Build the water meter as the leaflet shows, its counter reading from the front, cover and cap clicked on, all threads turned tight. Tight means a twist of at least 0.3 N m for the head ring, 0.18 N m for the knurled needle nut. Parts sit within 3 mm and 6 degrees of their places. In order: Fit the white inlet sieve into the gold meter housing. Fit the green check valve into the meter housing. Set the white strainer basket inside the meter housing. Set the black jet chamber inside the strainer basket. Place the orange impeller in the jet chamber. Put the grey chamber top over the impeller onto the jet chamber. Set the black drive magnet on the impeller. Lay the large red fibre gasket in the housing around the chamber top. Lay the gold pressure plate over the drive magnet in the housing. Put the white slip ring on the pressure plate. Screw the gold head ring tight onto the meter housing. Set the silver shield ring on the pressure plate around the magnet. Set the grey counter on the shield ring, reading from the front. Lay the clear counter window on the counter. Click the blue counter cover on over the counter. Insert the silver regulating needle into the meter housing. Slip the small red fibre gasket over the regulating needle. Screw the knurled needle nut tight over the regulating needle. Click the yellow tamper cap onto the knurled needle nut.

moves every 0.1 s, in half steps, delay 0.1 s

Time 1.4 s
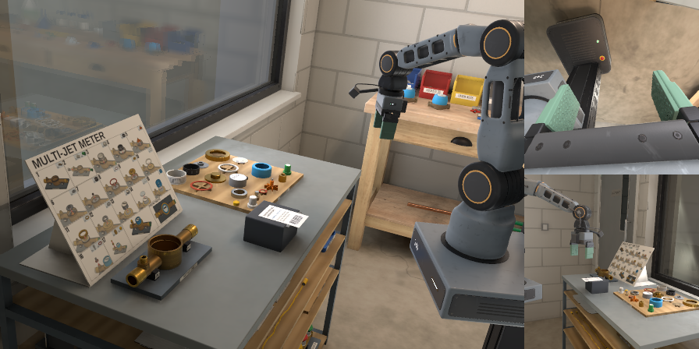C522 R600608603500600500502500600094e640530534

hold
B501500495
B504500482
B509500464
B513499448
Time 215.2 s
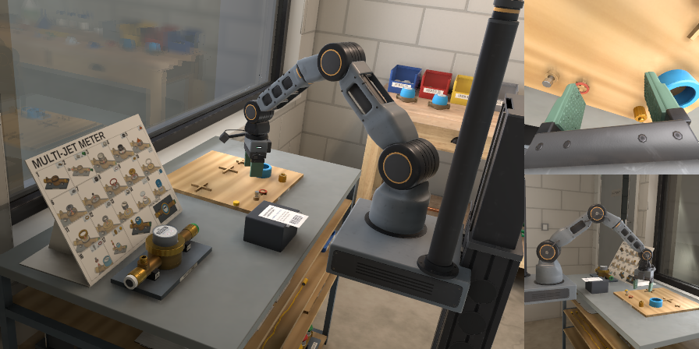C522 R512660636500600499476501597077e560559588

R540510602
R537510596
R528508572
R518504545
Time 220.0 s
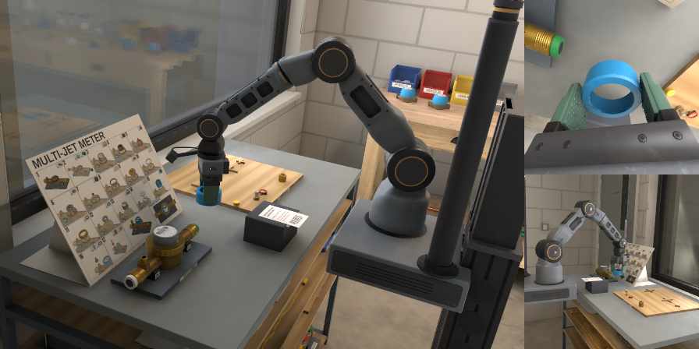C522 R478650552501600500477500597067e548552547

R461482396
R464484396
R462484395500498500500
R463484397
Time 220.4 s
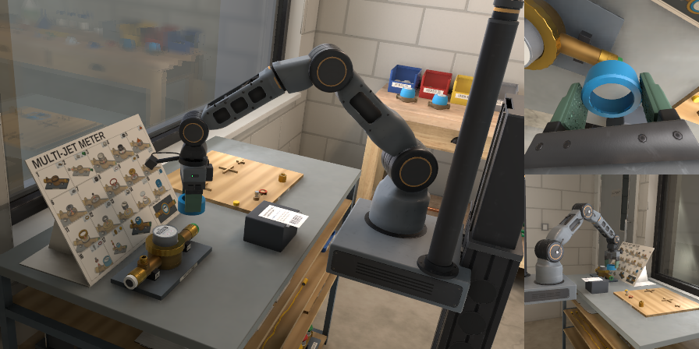C522 R471647533501600500476500597067e544556537

R462482399
R465486405
R475500432
R486514464
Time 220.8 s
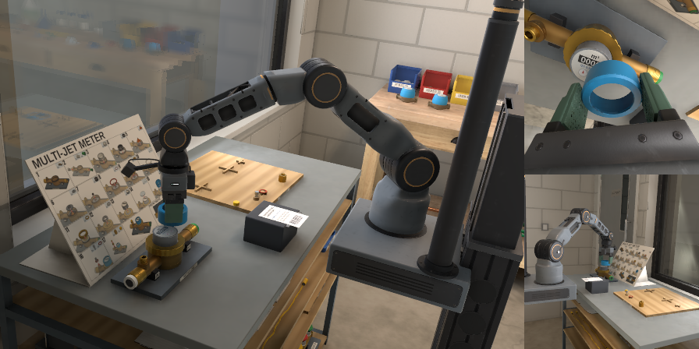C522 R463644512501600501476500597067e540564528

R495514488
hold
hold
hold
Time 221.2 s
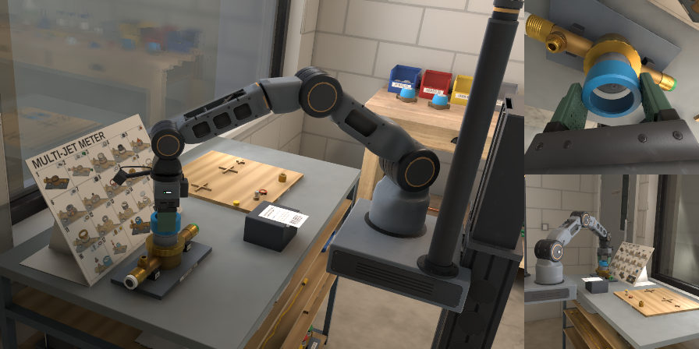C522 R462646509501600500476500597067e539566528

hold
R499504502
R499508502
R500512500
R500512500
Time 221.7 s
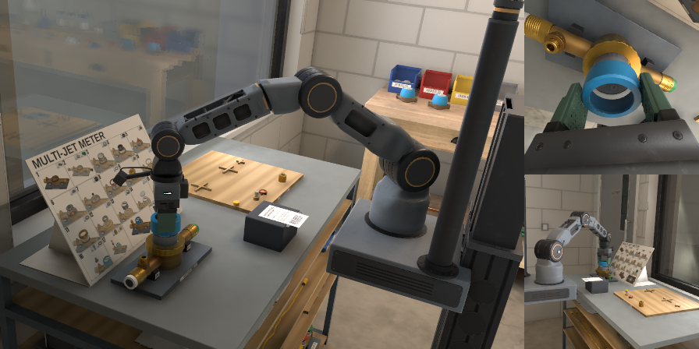C522 R461647509501600500476500597067e538566528

R500512500
R500510500
R500510500
R500512500
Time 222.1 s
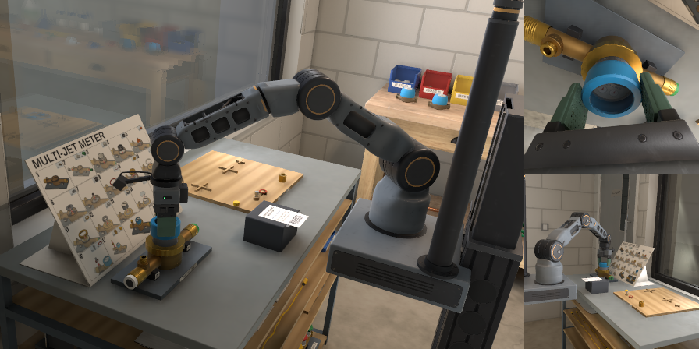C522 R462650509501600500476500597067e538567527

R500512500
R500512500
R500510500
R500510500
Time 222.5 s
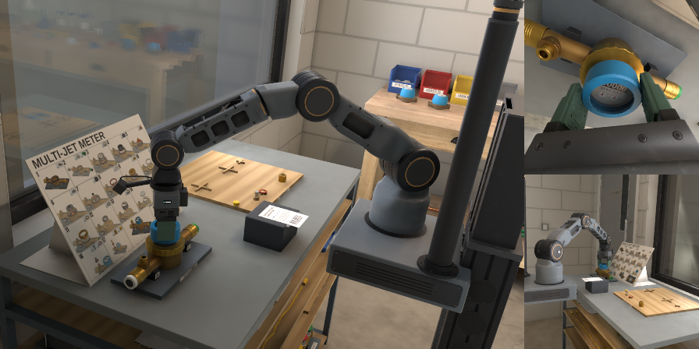C522 R461652509501600500476500597067e537568527

R500510500
R500508500
hold
hold
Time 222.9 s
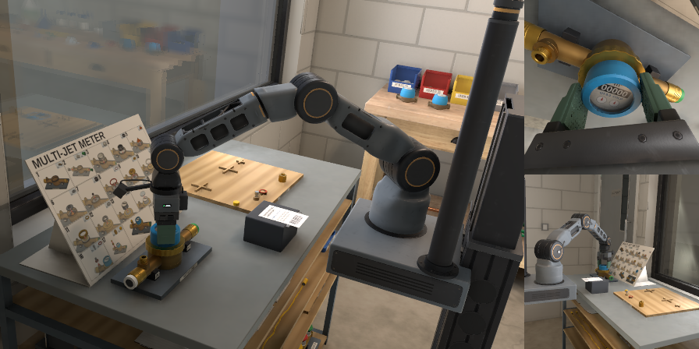C522 R462654509501600500476500597067e537569527

R500508500
R500516500
R500522500
R500526500
R500528500
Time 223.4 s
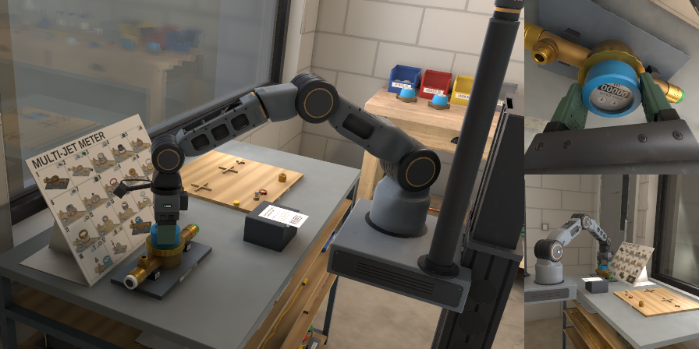C522 R462654509500600500476500597067e537569527

hold
hold
R498518499
R498512499
R498504499
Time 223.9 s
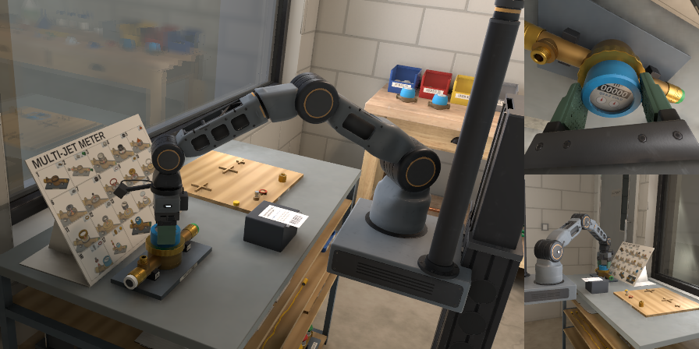C522 R462654509500600500476500597067e537569527

R498496499
hold
hold
hold
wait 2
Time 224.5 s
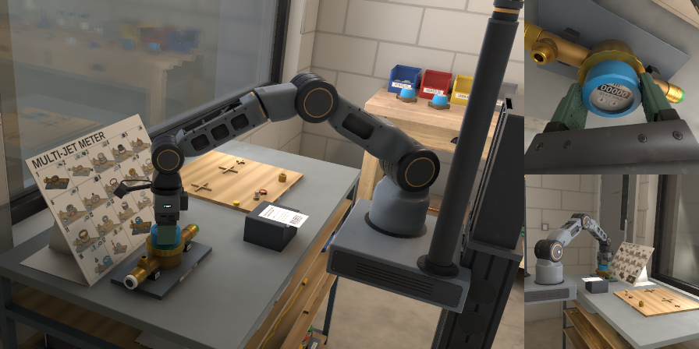C522 R462654509500600500476500597067e537569527

R500500500500500500500
hold
hold
hold
R500500500500500500510
R500500500500500500506
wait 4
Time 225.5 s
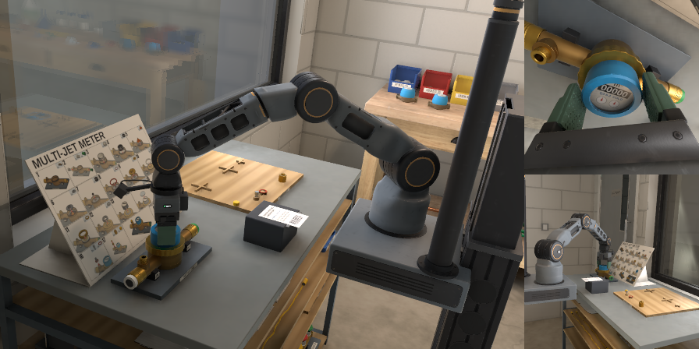C522 R462654509500600500476500597073e537569527

R500494500
R500478500
R502462508
R515452530
R528460556500500500460
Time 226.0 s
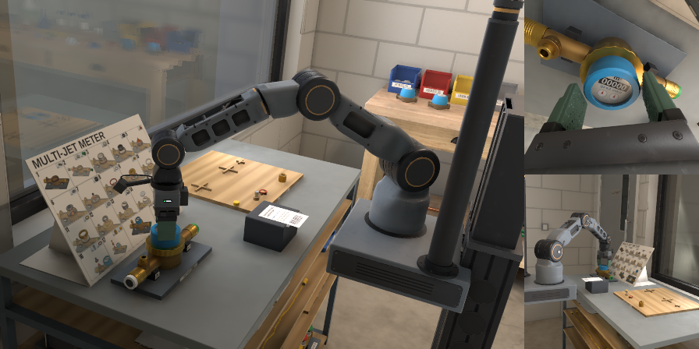C522 R462649510500600500476500597073e539564529

R541486577500500500460
R547510590501502498460
R550518594501502498460
R550518594500500500461
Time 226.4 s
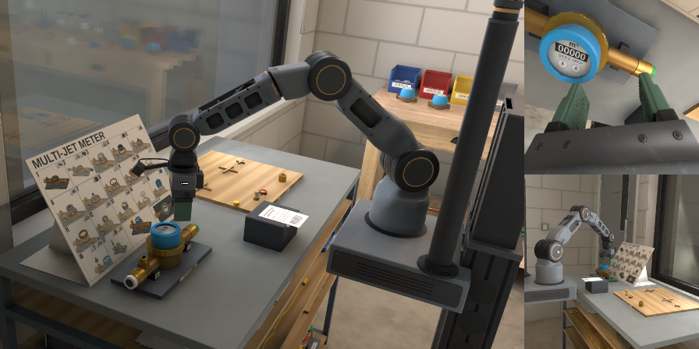C522 R471647527500600500476500597056e546554537

R548520593
R548520593
R550518594
R551518592
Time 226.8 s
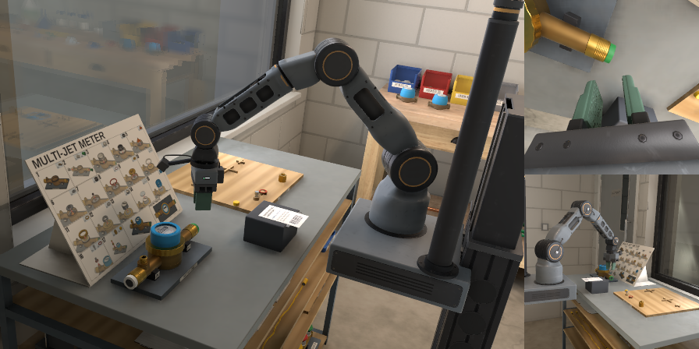C522 R481651547500600500476500597021e551549546

R548518593
R548518593
R550518594
R551518592
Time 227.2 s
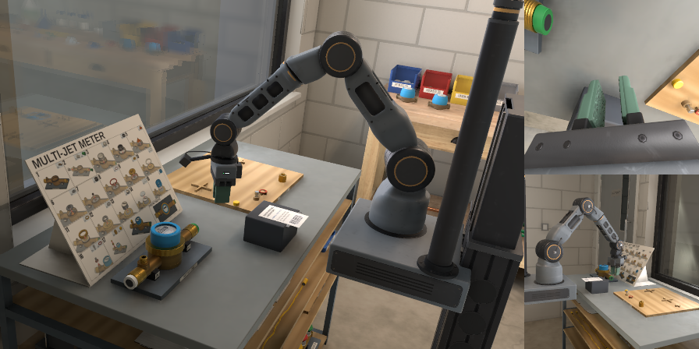C522 R492654567500600500476500597021e555547555

R548518593
R548518593501502498500
R548518593
R549518591
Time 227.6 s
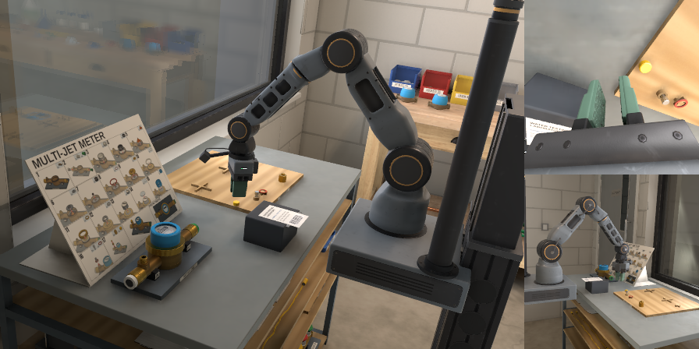C522 R504659589501600499477501597021e557547564

R547518590502500501500
R540516579
R530512557
R518506533
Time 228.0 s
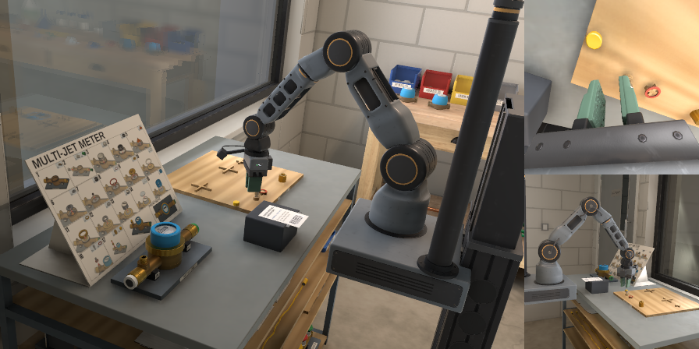C522 R512662604500600500477500597021e560549573

R508502514
hold
hold
R498510499
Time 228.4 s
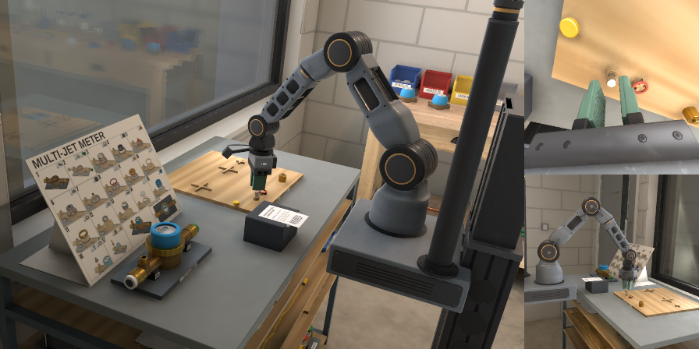C522 R514663607500600500477500597021e560549574

R498520499
R500524500
R500520500
R500514500
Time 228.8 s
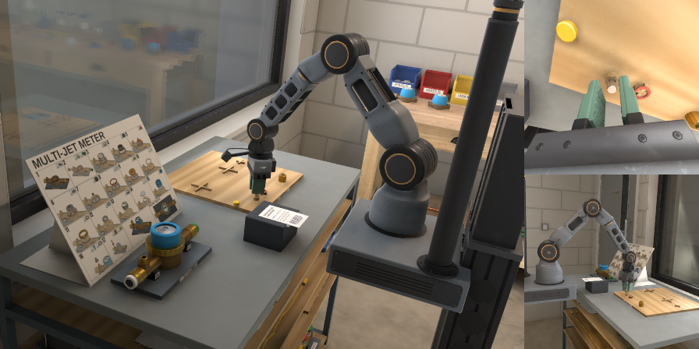C522 R514666607500600500477500597021e558551575

hold
hold
R500498500500502500488
hold
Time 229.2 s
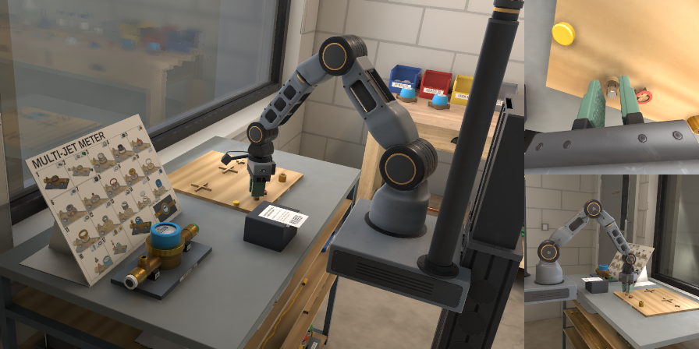C522 R514668607500600500478500597021e558552575

R500500500500500500500
hold
hold
hold
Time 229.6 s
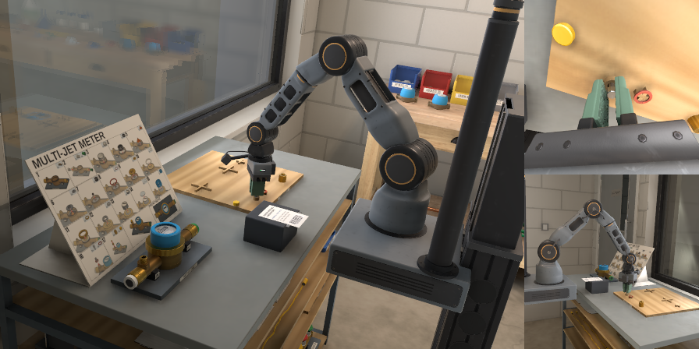C522 R514668607500600500477500597012e558552575

hold
R500500500500500500497
R500500500500500500497
R500500500500500500497
R500500500500500500497
R500498500500500500497
R500484500500500500497
R497468494500500500497
R483460465500498500497
R467462434500498500497
